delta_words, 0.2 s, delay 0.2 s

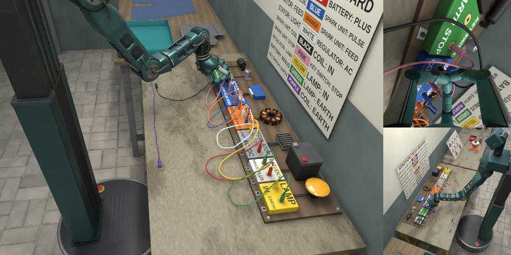R 179 691 1165, 77 62 11, 61 -78 10, 1, tips 0 -5 133, 9 5 137, -9 5 137. Base. Camera 755, 2 65 76, 100 -3 0

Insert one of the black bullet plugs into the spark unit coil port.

R right 0 tipaway 0 open 25t500485503i510506499m490505498 B500500500
